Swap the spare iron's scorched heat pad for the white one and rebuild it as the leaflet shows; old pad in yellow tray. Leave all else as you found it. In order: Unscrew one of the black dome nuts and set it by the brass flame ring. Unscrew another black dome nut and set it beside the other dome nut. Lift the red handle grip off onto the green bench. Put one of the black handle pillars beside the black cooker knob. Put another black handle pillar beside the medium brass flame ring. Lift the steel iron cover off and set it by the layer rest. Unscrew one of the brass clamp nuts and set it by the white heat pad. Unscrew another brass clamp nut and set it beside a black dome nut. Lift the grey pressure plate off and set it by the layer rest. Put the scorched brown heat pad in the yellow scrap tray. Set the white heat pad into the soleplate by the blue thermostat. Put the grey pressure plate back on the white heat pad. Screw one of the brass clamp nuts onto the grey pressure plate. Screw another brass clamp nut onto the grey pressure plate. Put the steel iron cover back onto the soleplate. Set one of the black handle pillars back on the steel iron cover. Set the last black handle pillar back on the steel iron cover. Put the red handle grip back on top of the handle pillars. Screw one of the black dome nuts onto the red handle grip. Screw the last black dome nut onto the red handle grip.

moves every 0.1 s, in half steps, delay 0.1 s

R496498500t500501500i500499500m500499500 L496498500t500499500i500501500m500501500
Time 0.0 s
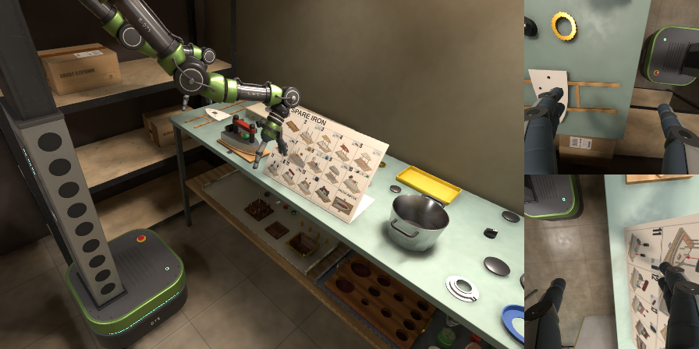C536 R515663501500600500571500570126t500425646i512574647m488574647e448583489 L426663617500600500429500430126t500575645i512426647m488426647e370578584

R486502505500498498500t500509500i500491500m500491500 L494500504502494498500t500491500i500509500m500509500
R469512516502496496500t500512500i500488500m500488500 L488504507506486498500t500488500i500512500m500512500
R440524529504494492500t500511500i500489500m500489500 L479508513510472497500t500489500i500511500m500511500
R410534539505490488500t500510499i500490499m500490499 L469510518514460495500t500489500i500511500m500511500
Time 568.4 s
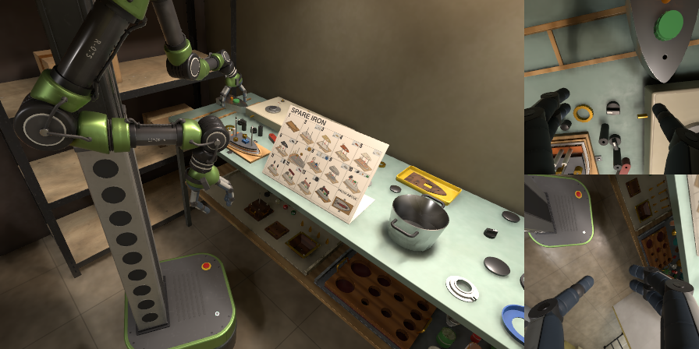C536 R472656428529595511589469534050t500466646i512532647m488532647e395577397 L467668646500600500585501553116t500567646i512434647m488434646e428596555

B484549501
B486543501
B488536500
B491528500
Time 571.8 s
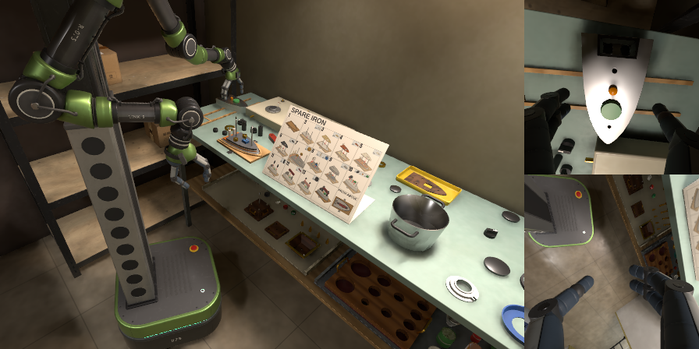C536 R454656454529595511589469534050t500466646i512532647m488532647e376577422 L465673681500600500569500573116t500567646i512434647m488434646e419588594

L498550500t500496500i500504500m500505500
L498544500t500495500i500505500
L498534498i500505500m500505500
L498518498t500496500i500505500m500505500
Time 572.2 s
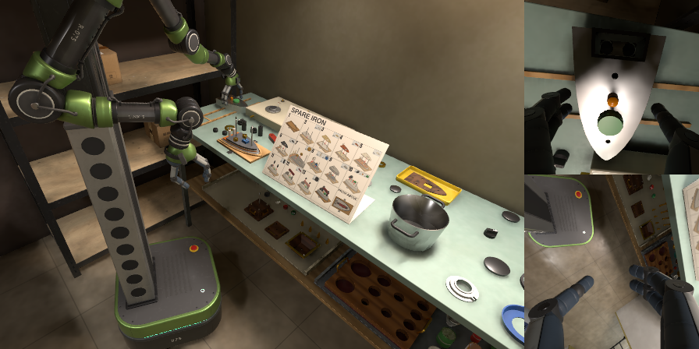C536 R454656454529595511589469534050t500466646i512532647m488532647e376577422 L465682682500600500568500573108t500563646i512438647m488438646e422583601

Lt500496500i500505500m500506500
Lt500496500i500505500m500506500
L500498498t500496500i500505500m500506500
Lt500496500i500505500m500506500
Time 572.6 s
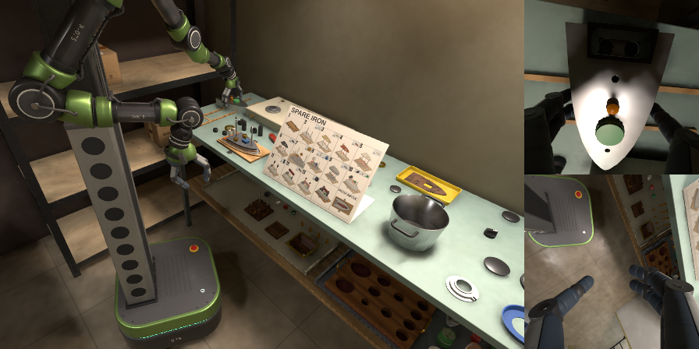C536 R454656454529595511589469534050t500466646i512532647m488532647e376577422 L465684682500600500568500573098t500559646i512443646m488444646e423582602

Lt500496500i500501500m500506500
Lt500498500i500503500m500503500
Lt500491501i500508501m500507501
Lt500484501i500513501m500512501
Lt500481501i500515501m500514501
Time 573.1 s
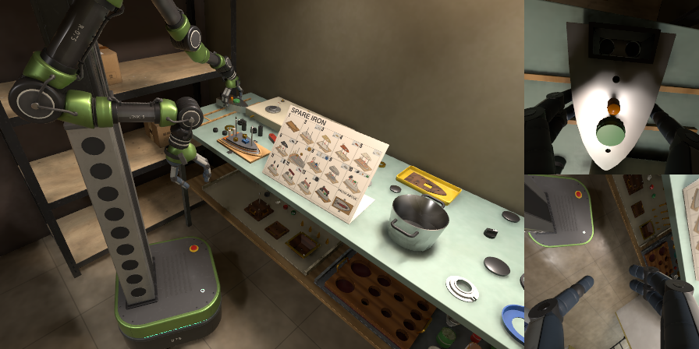C536 R454656454529595511589469534050t500466646i512532647m488532647e376577422 L465684682500600500568500573092t500556645i512445646m488448647e423582602

Lt500481500i500515500m500515500
Lt500481500
hold
Li500516500
hold
L498496496
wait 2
L498496498
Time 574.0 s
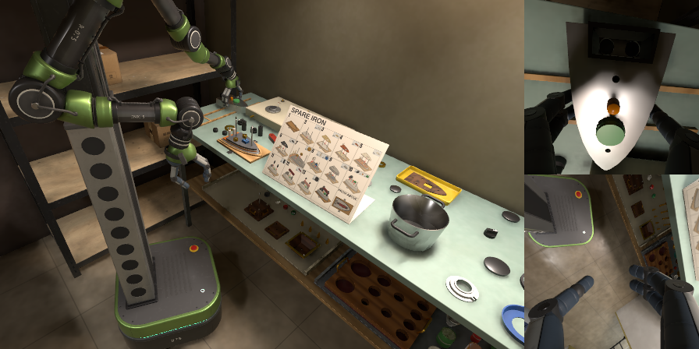C536 R454656454529595511589469534050t500466646i512532647m488532647e376577422 L465684681500600500568500573092t500556645i512445646m488448647e423582602

hold
hold
L494482492
L489466481
L480440467502502500500
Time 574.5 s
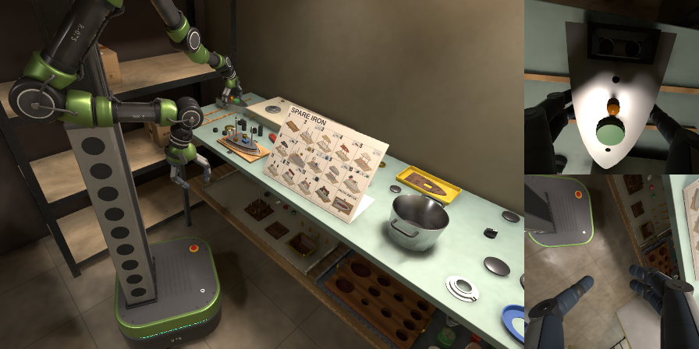C536 R454656454529595511589469534050t500466646i512532647m488532647e376577422 L464682681500600500568500573092t500556645i512445646m488448647e421585598

L472418455
L469402448500502500500
L469398448500502500500
L474416459
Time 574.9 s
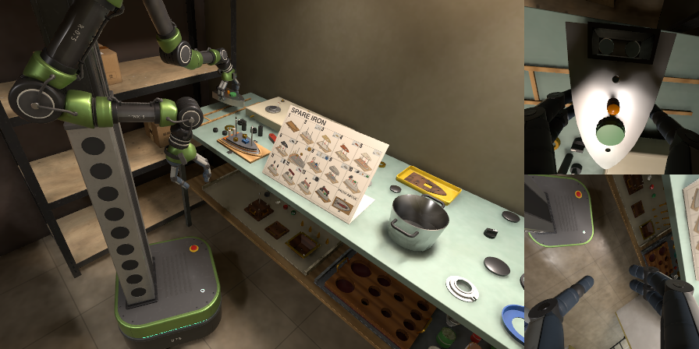C536 R454656454529595511589469534050t500466646i512532647m488532647e376577422 L459668673500600500569500572092t500556645i512445646m488448647e413595582

L481440471500502500500
L491468486
hold
hold
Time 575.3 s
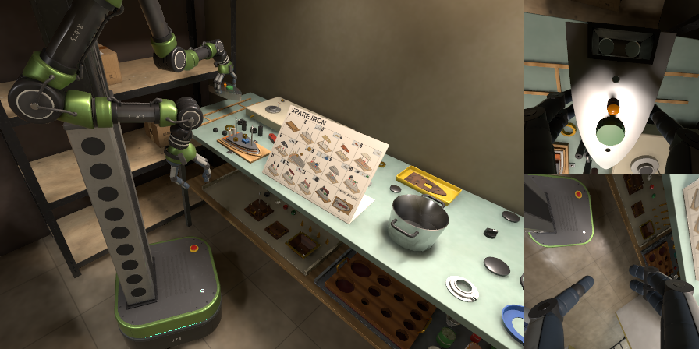C536 R454656454529595511589469534050t500466646i512532647m488532647e376577422 L457660669500600500570500572092t500556645i512445646m488448647e411597577

hold
hold
hold
B501498500
B502490500
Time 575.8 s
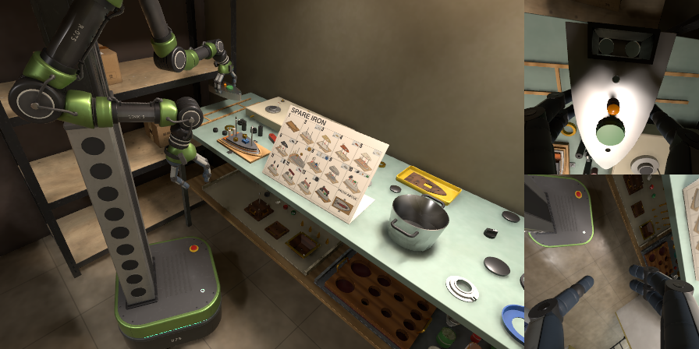C536 R454656454529595511589469534050t500466646i512532647m488532647e376577422 L457660669500600500570500572092t500556645i512445646m488448647e411597577

B504479500
B507467500
B510457500
B511449500
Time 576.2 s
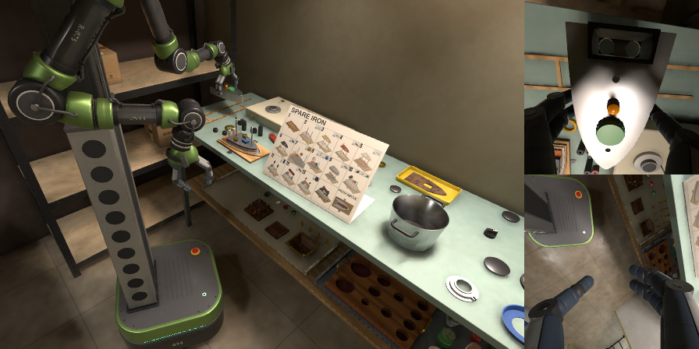C536 R458656446529595510589469534050t500466646i512532647m488532647e382577413 L462661661500600500570500572092t500556645i512445646m488448647e417597565

B512443500
B514438500
B515435500
B514434500
